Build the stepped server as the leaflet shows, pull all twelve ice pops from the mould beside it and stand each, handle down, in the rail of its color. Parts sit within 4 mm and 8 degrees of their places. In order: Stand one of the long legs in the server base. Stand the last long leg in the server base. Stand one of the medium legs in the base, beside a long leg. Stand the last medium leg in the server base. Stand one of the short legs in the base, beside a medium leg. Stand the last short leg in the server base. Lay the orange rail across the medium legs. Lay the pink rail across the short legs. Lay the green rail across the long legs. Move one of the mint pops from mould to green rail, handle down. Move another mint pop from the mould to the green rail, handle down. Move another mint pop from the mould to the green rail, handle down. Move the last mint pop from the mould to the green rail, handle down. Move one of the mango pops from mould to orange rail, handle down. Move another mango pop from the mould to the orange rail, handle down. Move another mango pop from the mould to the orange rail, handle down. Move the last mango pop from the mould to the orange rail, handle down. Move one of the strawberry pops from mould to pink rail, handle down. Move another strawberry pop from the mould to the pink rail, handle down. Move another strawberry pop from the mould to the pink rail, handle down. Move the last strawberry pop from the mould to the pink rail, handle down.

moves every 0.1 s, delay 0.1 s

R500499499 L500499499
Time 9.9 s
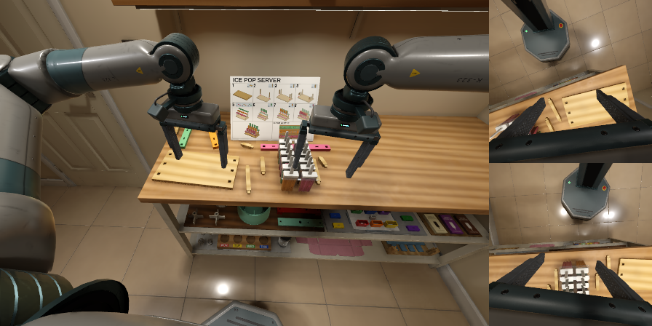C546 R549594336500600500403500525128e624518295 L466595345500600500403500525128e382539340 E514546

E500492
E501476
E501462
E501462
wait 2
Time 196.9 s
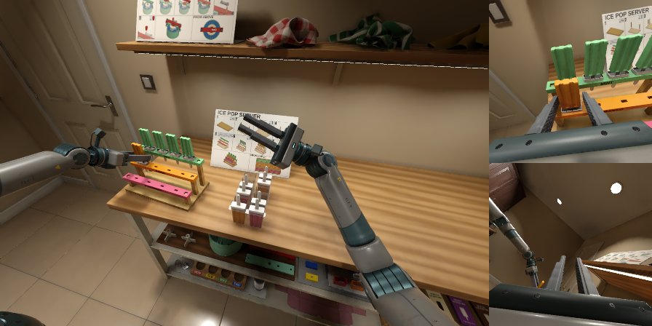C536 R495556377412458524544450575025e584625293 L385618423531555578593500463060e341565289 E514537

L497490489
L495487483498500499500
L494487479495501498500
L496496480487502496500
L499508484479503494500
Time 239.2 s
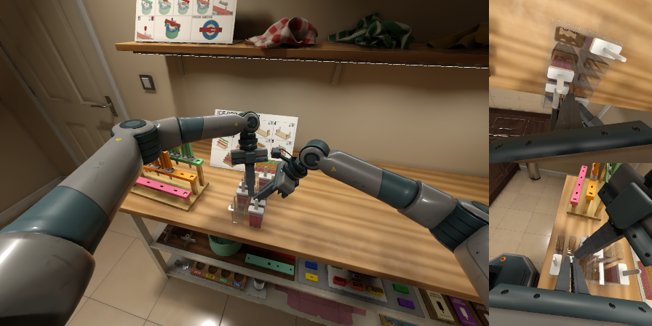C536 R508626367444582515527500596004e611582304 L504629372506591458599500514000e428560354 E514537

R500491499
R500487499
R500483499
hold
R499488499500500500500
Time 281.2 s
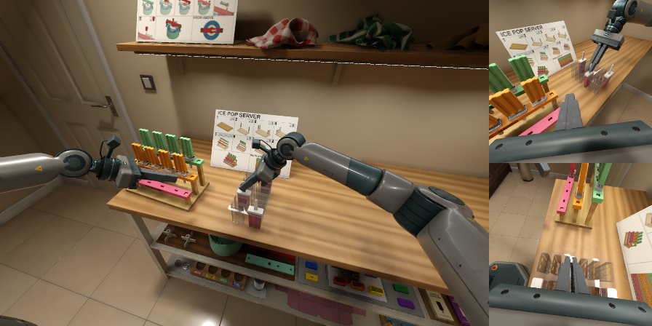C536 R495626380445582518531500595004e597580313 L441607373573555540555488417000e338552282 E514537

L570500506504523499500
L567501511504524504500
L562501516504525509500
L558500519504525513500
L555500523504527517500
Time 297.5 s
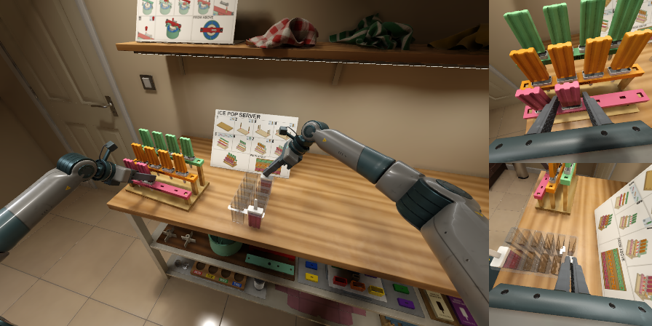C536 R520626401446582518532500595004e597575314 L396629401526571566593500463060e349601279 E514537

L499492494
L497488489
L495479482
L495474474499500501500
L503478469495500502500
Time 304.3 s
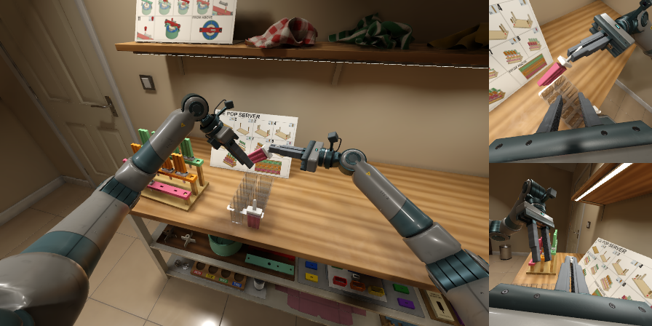C536 R521591397413504549550502587004e613606290 L500601386561579504551465421050e406596341 E514537

R479469469517507537500 L484473497474481472500
R475470470517508535500 L483473498474481472500
R475473472516508531500 L482473499474482472500
R479479477513506524500 L482473499475482472500
R486485483509504517500 L482472500475482472500
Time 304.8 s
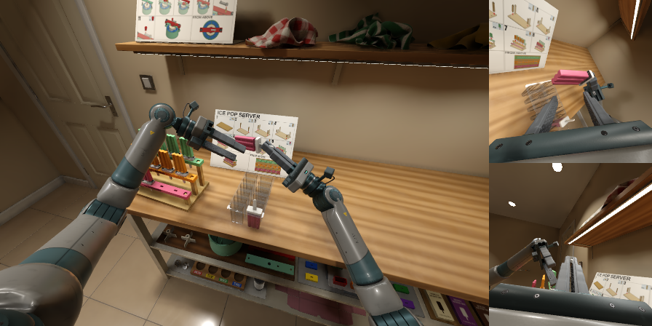C536 R513579385430452553556508582004e585640274 L493590386588548499544420459064e398608331 E514537

R493491490505502509500 L483472501475481473500e493534469
L484473502476482474500
L489478502479485477500
R501498498501500501500 L495483502484489482500
L505490502490493488500
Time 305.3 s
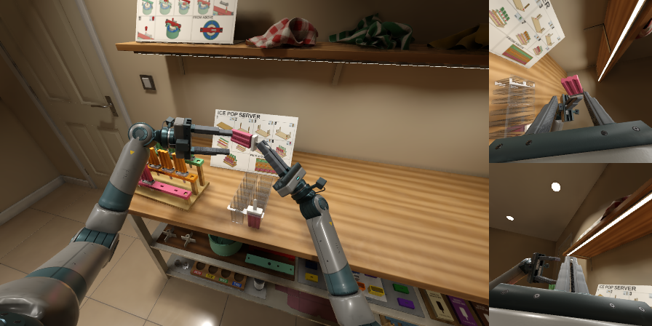C536 R510577382437442551558509581004e568647270 L486579387598514513515401499064e394621318 E514537

L512495502
L513498501
R501499499
hold
hold
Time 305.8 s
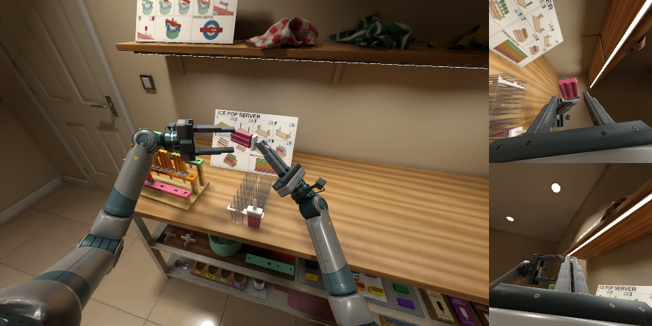C536 R510577382437441551558509581004e566647270 L489577388598508517507400506064e396625316 E514537

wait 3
R501498497 L501500499
hold
R501498497
hold
hold
L507499500
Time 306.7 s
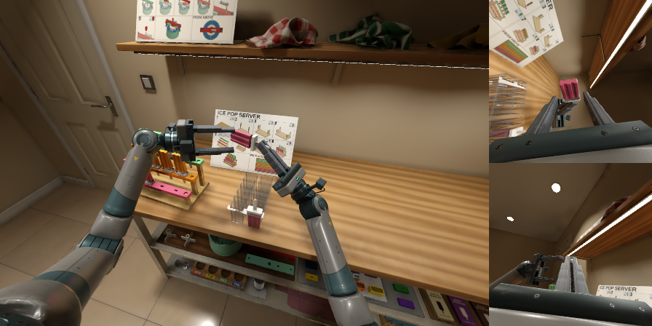C536 R510576382437441551558509581004e567647269 L489578388598508516507400506064e396625316 E514537

L514499501499499501500
L525500503
L531501504
L531502504
L524501503
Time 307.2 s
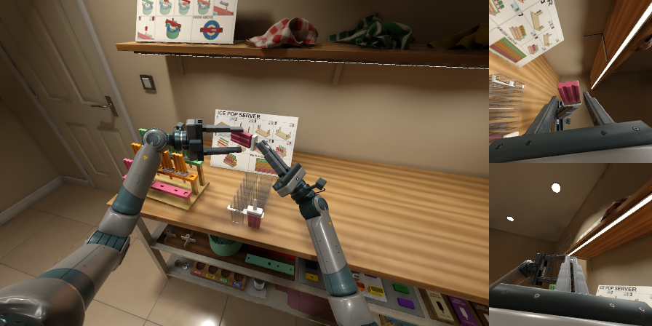C536 R510576382437441551558509581004e567647269 L497578390598509517508401507064e400625318 E514537

L514501501
hold
hold
L501498499500500500492
hold
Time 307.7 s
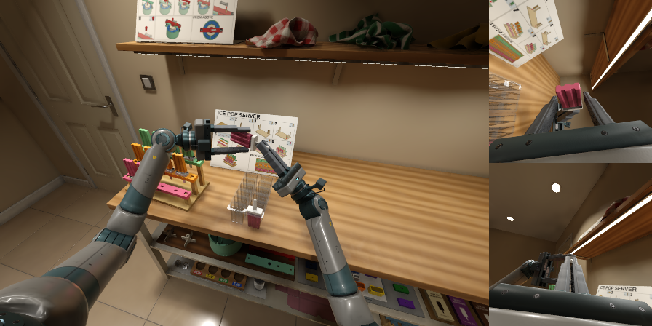C536 R510576382437441551558509581004e567647269 L502579390598509517508401507060e404625320 E514537

L502499499500500500486
hold
hold
L501499498
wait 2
R500498499500500500521 L500499499
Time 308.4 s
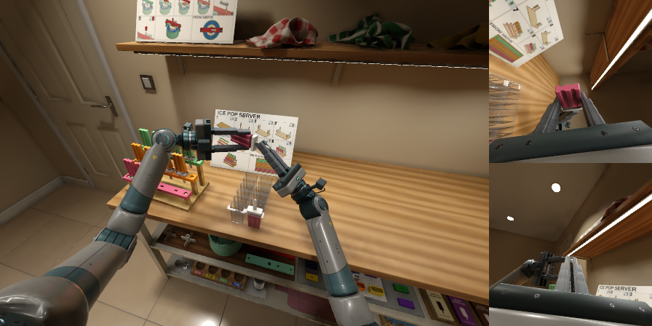C536 R510576382437441551558509581004e567647269 L502579391598509517507401507046e404625320 E514537

hold
R499499500
R501499499 L499498500
R507499495 L495498503
R514499489 L489498505
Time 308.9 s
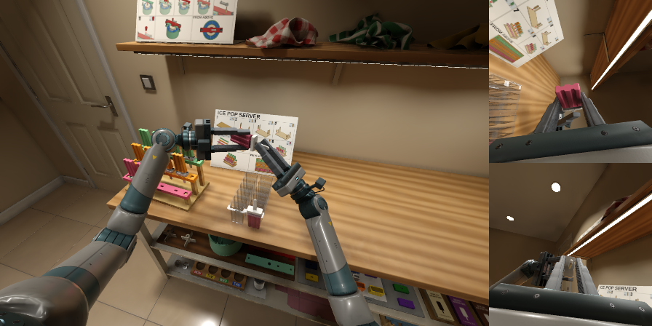C536 R510576382437441551558509581025e567647270 L501579391598509517508401507046e404625320 E514537

R518502485499499497500 L482500506502500502500
R516504483497498493500 L474502504503499505500e486493500
R507509483494497485500 L463509495508498513500e470488494
R498514484490496478500 L453516484512497521500e454482487
R491519485487494472500e601447515 L445521476515497527500e442476481
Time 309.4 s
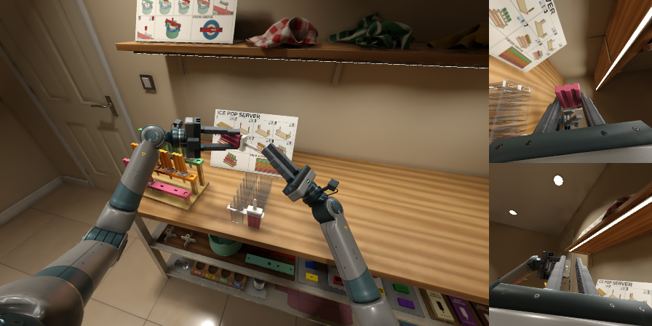C536 R514578376430451552557507582025e580646266 L491581392597516519516401502046e398623319 E514537

R489521484486494469500e601428524 L441522474516497530500e440472478
R489523485486493468500 L439522479516498531500
R491523485486493467500 L437522486516498531500
R492525485485493467500 L433523493517499531500
R492525484484494465500 L427524499518499532500
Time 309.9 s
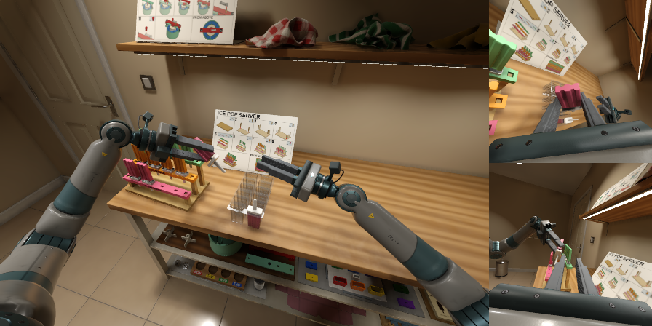C536 R509588371414497550550500587025e620617275 L465591385581550532557420481046e373611310 E514537

R491526483483494463500 L423524504519499534500
R492526482483493462500 L421524510520498535500e463469471
R494526482483493462500 L422524516520498535500
R496525481483493463500 L424525521520497534500
R497524481484493465500 L431524522519497532500
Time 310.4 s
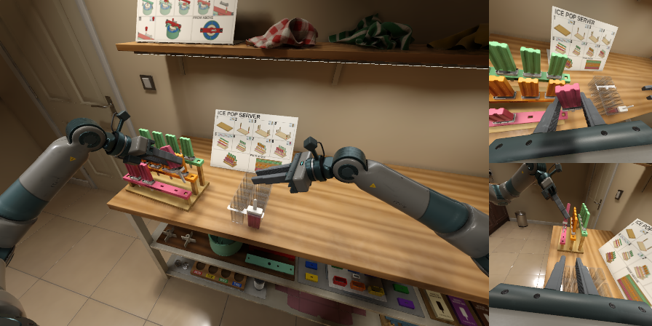C536 R506600364423553536541498591025e626587291 L432602389549570551587465465046e354597297 E514537

R498524482486494470500 L442525518516497527500
R499523486490496477500 L459523513512498519500
R501522491494498486500 L479522506
R501518495 L493516502
R502511498 L500509499
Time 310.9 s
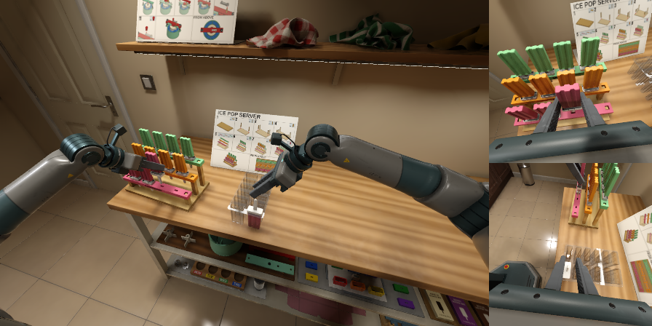C536 R505610358446582520534500594025e616571305 L412613396526571566593499464046e348593287 E514537

hold
hold
hold
hold
hold
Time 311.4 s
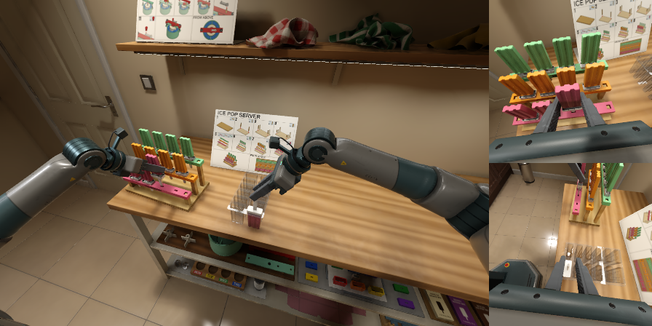C536 R505612358446582520534500594025e615572305 L412614396526571566593500464046e348594286 E514537

R499505498500499500500 L501501499501500501500
R498513497 L500504499
R498525497 L500506499
R499532498 L500506499
R500532498
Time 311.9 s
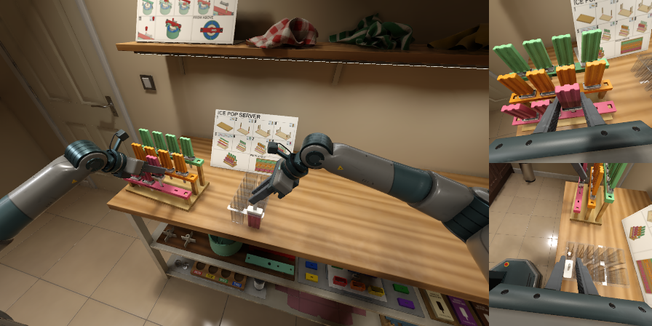C536 R504617358446582519533500594025e614574305 L412616396525570567593501464046e348595286 E514537

R501525498
R501514498500500501500
R501506499
hold
hold
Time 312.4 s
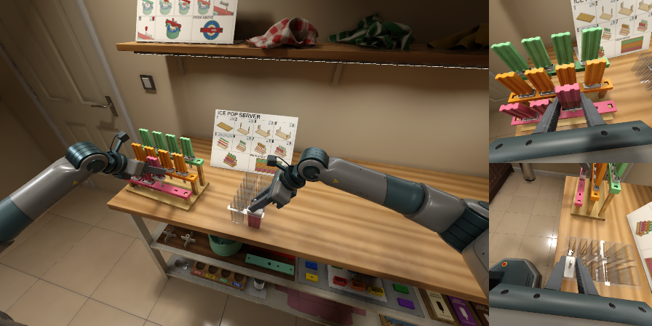C536 R504626358446582519533500594025e614581303 L412617396525570567593501464046e348596285 E514537

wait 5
L500498498
hold
hold
hold
R501499498500500500474 L501505499
L501512499
L501523499
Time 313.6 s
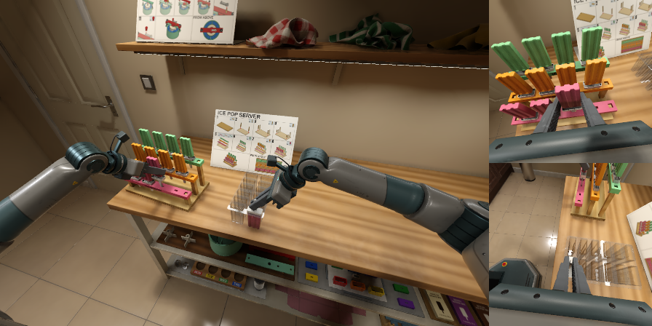C536 R504626358446582519533500594005e614581303 L412618396525570566593501464046e348596285 E514537

L500527498
L500525498
R501499499500500500500 L500518498
L500509499
hold
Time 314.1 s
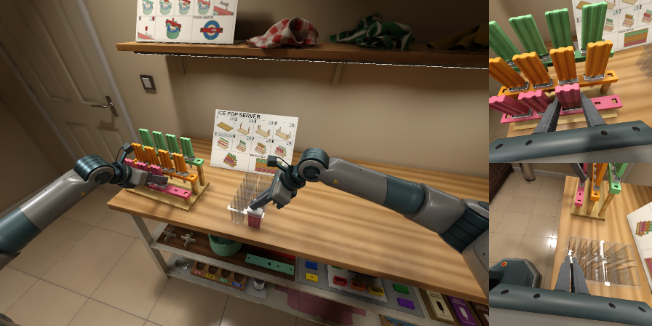C536 R504626358446582519533500594004e614581303 L412628396525570567593500464046e350602282 E514537

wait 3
R500499499
hold
hold
R500499499 L500499498500500500514
hold
L500498498
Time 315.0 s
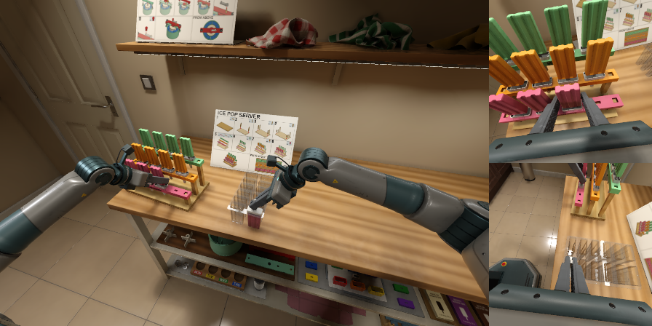C536 R504626358446582519533500594004e614581303 L411629396525570566593500464060e350602282 E514537

L500496497
L499492494
L498486488
L495474477498499498500
L493463465493498496500
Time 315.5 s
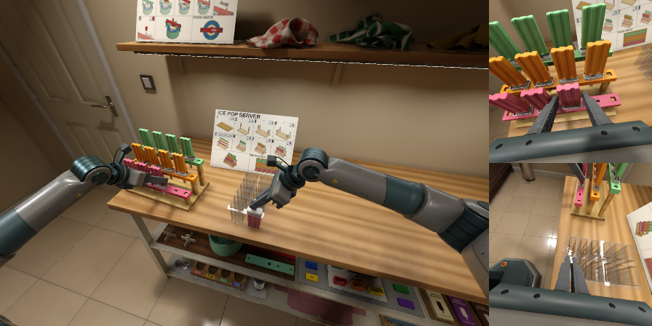C536 R504626358446582519533500594004e614581303 L411626394525570566593500464060e349601281 E514537

L495452453484495491500
L500450448476494487500
L503463460479495489500e494476510
L503479478e503498512
Le509516510
